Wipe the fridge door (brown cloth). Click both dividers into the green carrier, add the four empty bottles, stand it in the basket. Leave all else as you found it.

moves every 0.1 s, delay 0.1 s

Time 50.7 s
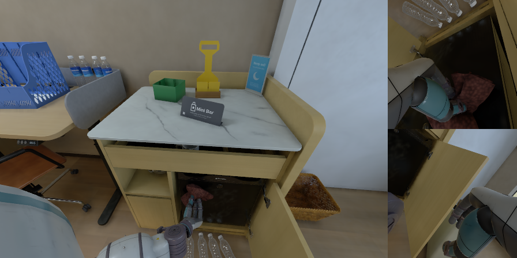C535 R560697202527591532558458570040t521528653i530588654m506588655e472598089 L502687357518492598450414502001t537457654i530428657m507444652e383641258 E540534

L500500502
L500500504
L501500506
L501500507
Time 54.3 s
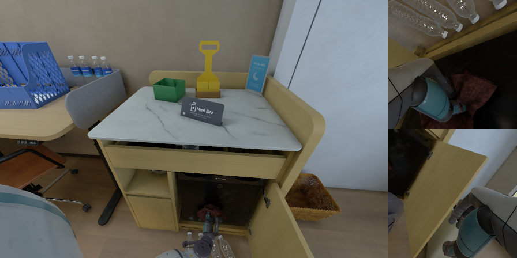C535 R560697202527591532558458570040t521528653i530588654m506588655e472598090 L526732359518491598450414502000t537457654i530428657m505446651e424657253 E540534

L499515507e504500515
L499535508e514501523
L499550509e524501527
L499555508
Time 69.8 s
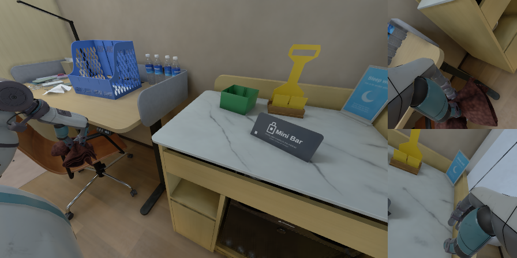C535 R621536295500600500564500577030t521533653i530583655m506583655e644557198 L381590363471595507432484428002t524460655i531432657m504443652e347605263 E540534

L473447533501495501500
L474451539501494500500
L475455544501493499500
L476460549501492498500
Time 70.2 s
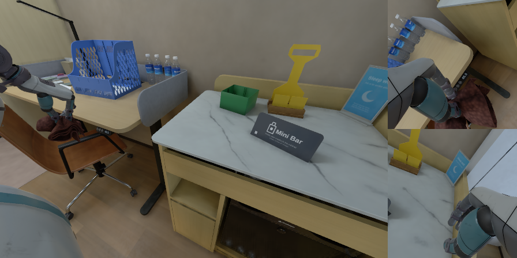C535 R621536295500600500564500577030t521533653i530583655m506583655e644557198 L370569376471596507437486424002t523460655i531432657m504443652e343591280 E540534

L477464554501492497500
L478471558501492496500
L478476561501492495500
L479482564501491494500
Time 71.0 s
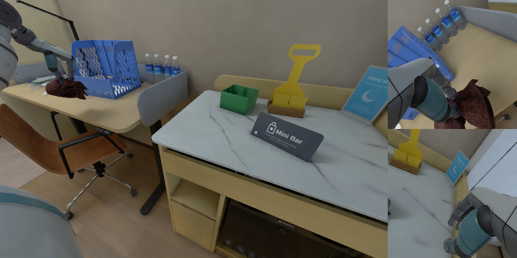C535 R621536295500600500564500577030t521533653i530583655m506583655e644557198 L353547422487599501453495412002t522460655i531432656m504442653e348559312 E540534

L482498562501491492500t506452478
L486515548501493494500
L491536530502495497500
L492553511502497499500
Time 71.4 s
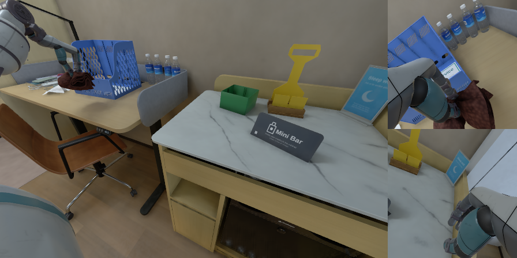C535 R621536295500600500564500577030t521533653i530583655m506583655e644557198 L347546446499600499462499408002t521459655i531433656m504441653e356539325 E540534

L493558498
L494554493
L496548493
L499540497e492518487
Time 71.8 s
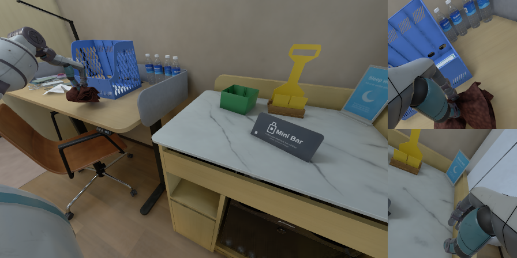C535 R621536295500600500564500577030t521533653i530583655m506583655e644557198 L345567448500600500464500407002t521459655i531433656m504441653e353549321 E540534

L500537498e493512490
L499525499
L499512499
hold
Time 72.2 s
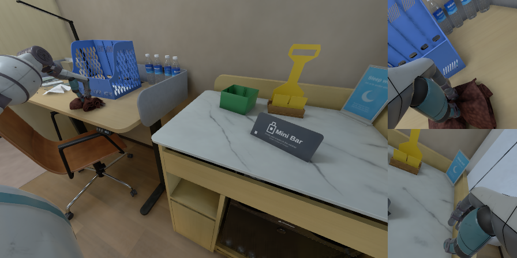C535 R621536295500600500564500577030t521533653i530583655m506583655e644557198 L344581447500600500464500407002t521459655i531433656m504441653e350554316 E540534

L500501500
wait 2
Lt506452478i496534484
Lt504464485i497523490m502503497
Lt502495496i498495499m501480502
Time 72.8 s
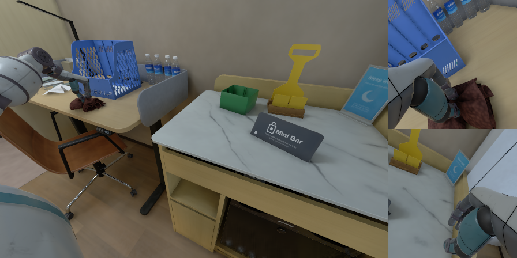C535 R621536295500600500564500577030t521533653i530583655m506583655e644557198 L344581447500600501464501407002t521459655i531433656m504441653e350554316 E540534

Lt500522499i497469499m500463503
Lt499531499i496468499m500465502
Lt500533498i496473496m503473499
Lt500516498i498484497m504477496
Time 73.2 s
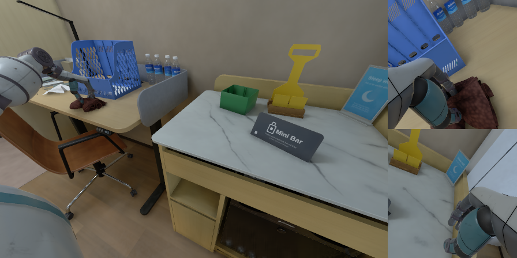C535 R621536295500600500564500577030t521533653i530583655m506583655e644557198 L344582447500600501464501407044t521474654i531409656m504410656e350555316 E540534

Lt500503499i499494499m502490499
Lt500497501i500499501m499498501
Li501502501
Lm499504501
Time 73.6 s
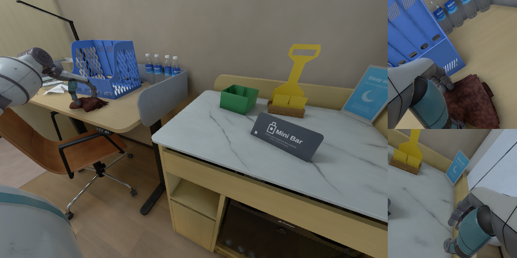C535 R621536295500600500564500577030t521533653i530583655m506583655e644557198 L344582447500600501464501407075t521489653i529395654m507393654e350555316 E540534

hold
hold
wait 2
L500495500
L500488500
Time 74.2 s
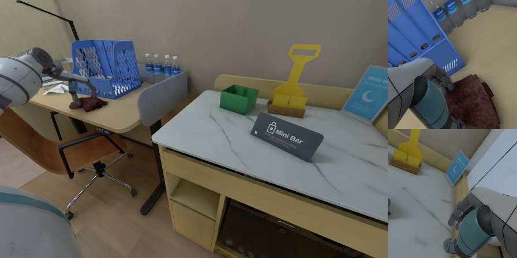C535 R621536295500600500564500577030t521533653i530583655m506583655e644557198 L344582447500600501464501407071t521488653i530397654m506397655e350554316 E540534

L500483500
L500482500
L499479498
L498475495
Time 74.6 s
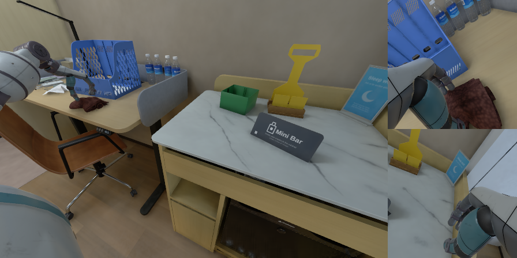C535 R621536295500600500564500577030t521533653i530583655m506583655e644557198 L344575447500600501464501407070t521488653i530397654m506397655e350553317 E540534

L495470490
L493466485
L491464482
L491464482
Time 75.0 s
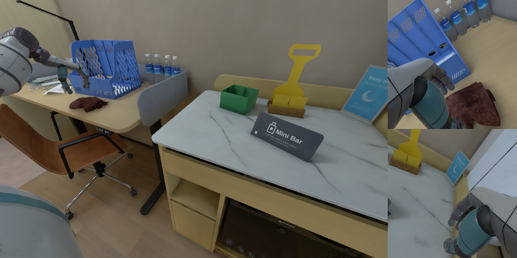C535 R621536295500600500564500577030t521533653i530583655m506583655e644557198 L342562442501600501464501407070t521488653i530397654m506397655e350552318 E540534

L494476487
L498489494
hold
hold
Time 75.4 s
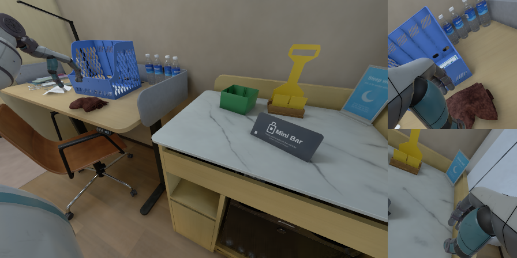C535 R621536295500600500564500577030t521533653i530583655m506583655e644557198 L340554438500600501464501407070t521488653i530397654m506397655e350551318 E540534

hold
hold
L500500500500501500500 E486505
E458516
E423530
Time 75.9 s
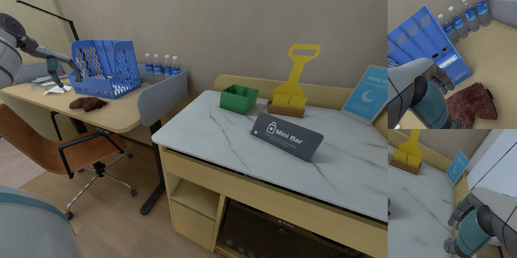C535 R621536296500600500564500577030t521533653i530583655m506583655e644557199 L338554437500600501465501406070t521488653i530397654m506397655e350551317 E540535

E394541
E382546
E390542
E419531
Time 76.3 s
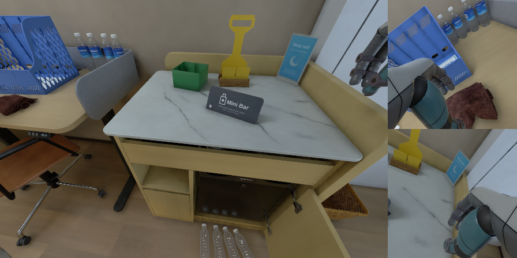C543 R589533336500600500533500594030t521533653i530583655m506583655e645554253 L275551368500600501499501400070t521488653i530397654m506397655e328548260 E519542

hold
hold
hold
hold
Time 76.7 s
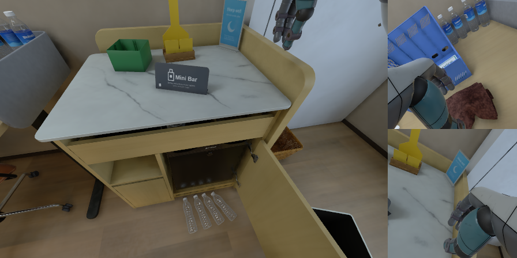C549 R557530357500600500506500600030t521533653i530583655m506583655e633552293 L246549303500600501527501404070t521488653i530397654m506397655e326545214 E503548

hold
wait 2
R500498500 L500498500
R500492499e500493499 L500493500e500496502
R500484499e499486498 L500485499e500491504
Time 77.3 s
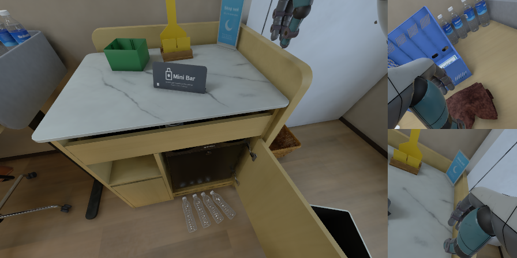C549 R556530358500600500505500600030t521533653i530583655m506583655e632552294 L245549302500600501527501404070t521488653i530397654m506397655e326545212 E503549

R500477499e498479497 L500477500e500485505
R500473499501500500500e497477499 L500473499e500480506
R500475500e497479499 L500475500500500500500e500481505
R500478500e497481499 L500478500e500482503
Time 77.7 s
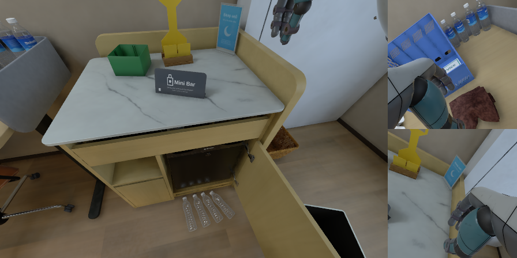C549 R556528359500600501505499600030t521533653i530583655m506583655e631552296 L245547303500600501527501404070t521488653i530397654m506397655e326548217 E503549

R500480501e497481499 L500479501e500482502
R500480500e497482499 L500480501e500482502
R500482500e498482498 L500482500e500483501
R500481500e498481498 L500481500e500483501
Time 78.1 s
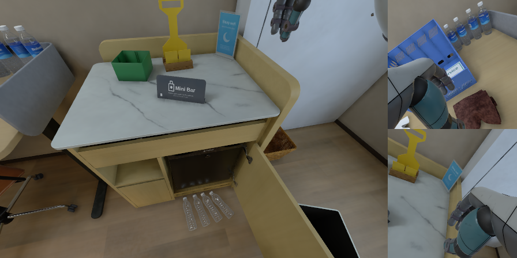C549 R556527361500600500505500600030t521533653i530583655m506583655e630552298 L245546305500600501527501404070t521488653i530397654m506397655e326548220 E503549

R500481500e498482498 L500481500e500483501
R500480500e497481499 L500479501e500482502
R500482501e498482498 L500482500e500483502
R500481501e498481498 L500481500e500482502
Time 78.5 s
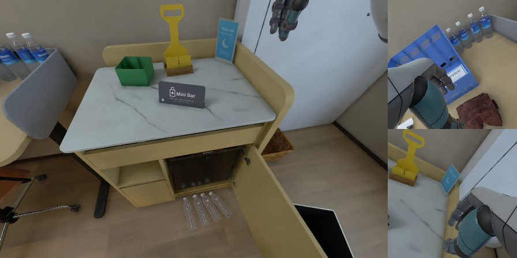C549 R556527363500600501505499600030t521533653i530583655m506583655e630553299 L245546307500600501527501404070t521488653i530397654m506397655e326548222 E503549

R500480500e498481498 L500481500e501482502
R500483500e499482497 L500482501e501483503
R500491501499500500500e500488496 L500489501e501490503
R500499501 L500497501e501497502
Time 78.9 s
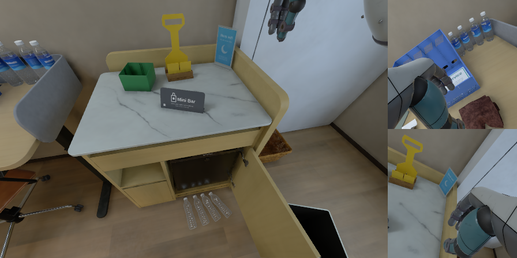C549 R556529366500600500505500600030t521533653i530583655m506583655e629554300 L245548310500600501527501404070t521488653i530397654m506397655e327550226 E503549

Le500501503
R500501500
hold
hold
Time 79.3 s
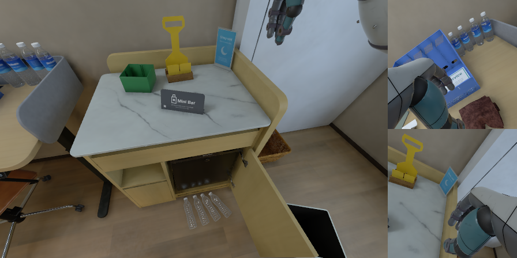C549 R556531366500600500505500600030t521533653i530583655m506583655e629554300 L245550310500600501527501404070t521488653i530397654m506397655e327551227 E503549

hold
B499500506
B498499518
B496498534
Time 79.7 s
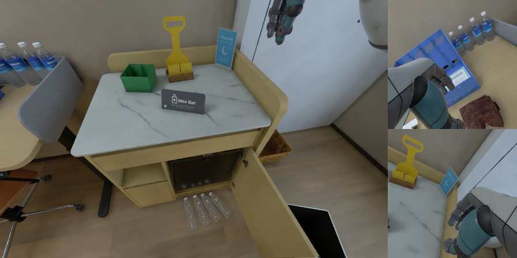C549 R556531366500600500505500600030t521533653i530583655m506583655e630554299 L245549310500600501527501404070t521488653i530397654m506397655e327551228 E503549

L499500498500500500500 B493497548
B491496560
B491495570
B491495576
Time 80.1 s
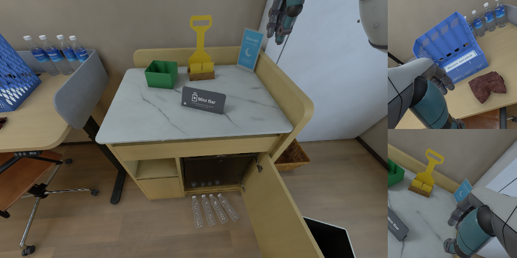C549 R556531366500600500505500600030t521533653i530583655m506583655e632554297 L245550310500600500527500404070t521488653i530397654m506397655e328551231 E503549

B490495578
B490495577
B490495572
B492496564
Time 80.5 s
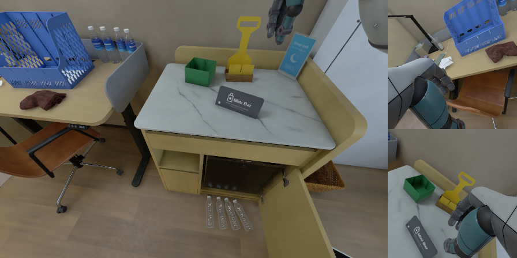C549 R556531366500600499505501600030t521533653i530583655m506583655e632554297 L245550310500600501527501404070t521488653i530397654m506397655e328551232 E503549

B493497553
B495497540
B497498525
hold
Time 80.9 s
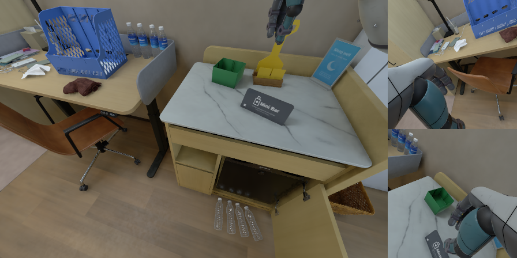C549 R556531366500600500505500600030t521533653i530583655m506583655e630554299 L245550310500600501527501404070t521488653i530397654m506397655e328551229 E503549

hold
hold
hold
hold
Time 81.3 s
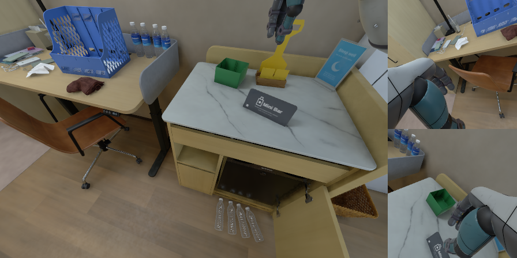C549 R556531366500600500505500600030t521533653i530583655m506583655e629554300 L245549310500600501527501404070t521488653i530397654m506397655e327551227 E503549

R504503504t500501500i500499500m500499500e508495494 L520502512504506499500
R508508509t500503499i500498499e515490488 L541504525508512497500
R512511513t501512497i500492498m500496498e518487485 L554507532509515497500
R512510514t500502500i500499500m500499500e519487484 L554505533509515497500
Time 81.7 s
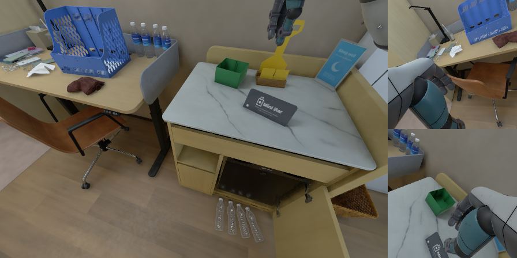C549 R558533368500600499505501600027t521534653i530581654m506582655e632552298 L256551317502600507518507402070t521488653i530397654m506397655e328557227 E503549

R511510513501501501500t501510498i500494499m500496499e517487485 L553506533509515496500
R510509512t502516495i500490497m500494498e515488486 L553505532509515495500
R510509512t500499500i500500501m500499500e511494489 L553505532508515496500
R511510512t499491502i500505502m500502501 L553505532508514496500
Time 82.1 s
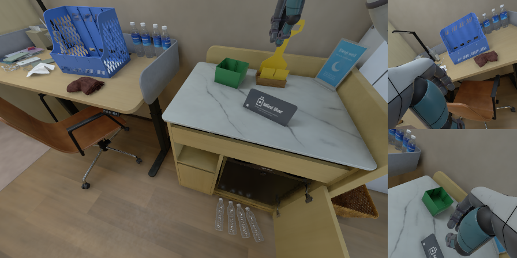C549 R562537374500600500506500600005t523549650i530572652m506577653e638547292 L277552330508598518498518402070t521488653i530397654m506397655e331568229 E503549

R512510513501501500500 L554505533508513496500
R512510513 L554504534507513496500
R511510512 L553504533507513497500
R510510512i500501500 L553504533507512497500
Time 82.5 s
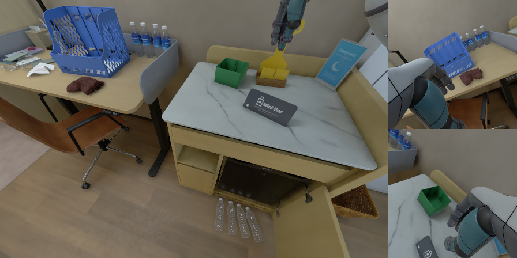C549 R567541379500600500507500600023t521536653i530579655m506580654e640548290 L299554343515596525481527406070t521488653i530397654m506397655e334576233 E503549

R510510512501501500500 L554505533506511496500
R511510512 L554504533505511497500
R511510513 L554504533505510497500
R511510512 L554503533505510497500
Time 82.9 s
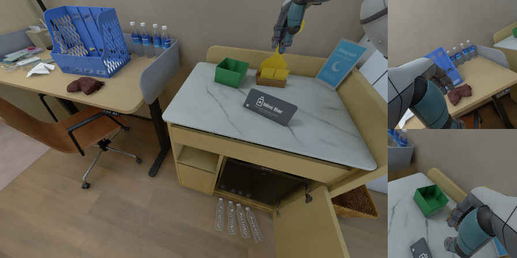C549 R571545384500600501508499600024t521536653i530580655m506580654e641550289 L320556357522593529468534412070t521488653i530397654m506397655e337581239 E503549

R511510512501501500500 L555502533505510497500
R511510512 L554502533505509497500
R511510513501501500500 L555502532505509497500
R511509513501501500500 L555503532504509498500
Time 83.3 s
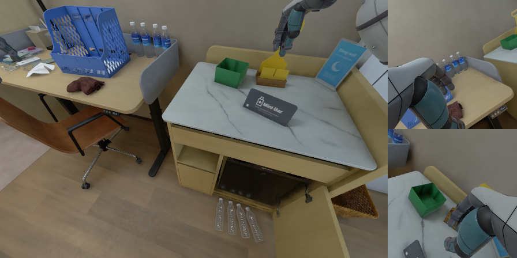C549 R575549389500600501508499600024t521536653i530580655m506580654e641552288 L342557370529591531458541419070t521488653i530397654m506397655e340584247 E503549

R511510512 L555503532504509498500
R510510512501501500500 L555502532504508498500
R511510512501502500500 L555502532504508497500
R511510512501502500500 L555501532504508497500
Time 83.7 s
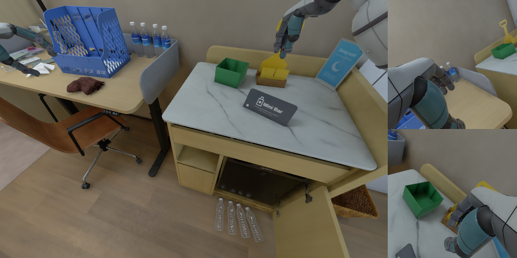C549 R580553394500600502510498599024t521536653i530580655m506580654e641553288 L364558383534589531450545426070t521488653i530397654m506397655e346587259 E503549

R511510512501502500500 L554502531504508497500
R510510512 L555502530504507498500
R511510512501502500500e498508500 L555502530504507498500
R511510512 L555501530504507498500
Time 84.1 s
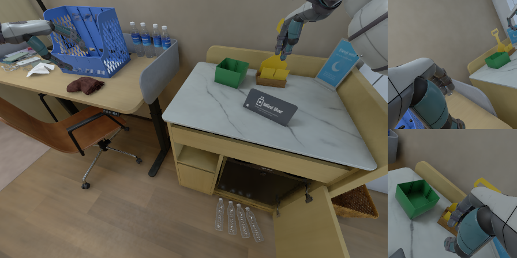C549 R584557399500600502512498599024t521536653i530580655m506580654e641555288 L386559396540586531444550434070t521488653i530397654m506397655e355590273 E503549

R511510512501501500500 L555502530504507498500
R511510512501501499500 L555503530504506498500
R511511511 L555502529504506498500
R511511511501501500500 L555501529504506498500
